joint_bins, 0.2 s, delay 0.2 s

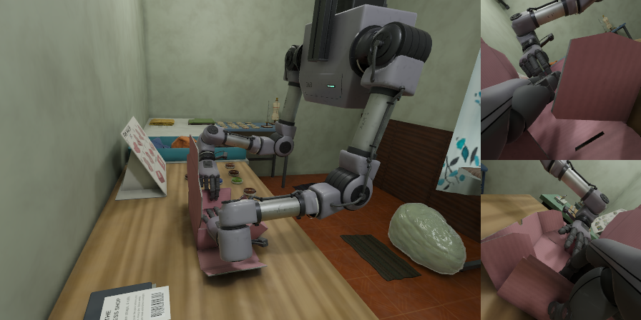R joints 2 2 102 54 -96 -78, 392 -122 831, 1 25 -97, 4 97 25, 13, tips 16 35 123, 22 63 125, 5 64 125, -12 42 58, -28 39 52. L joints 7 2 80 67 -91 -89, 395 82 780, -5 -46 -88, -2 89 -46, 29, tips 55 -104 74, 30 -143 97, 5 -153 102, -20 -145 97, -44 -122 85. Torso joints 678. Base. Camera 564 726 1256, -29 -91 -31, -96 29 6

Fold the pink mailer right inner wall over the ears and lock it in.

129 117 129 101 122 128 35 128 128 128 128 128 128 128 128 128 128 128 128 128 128 128 128 128 128 128 128 128 79 128 128 128 128 128 128 128 128 128 128 128 128 128 128 128 128 128 128 128
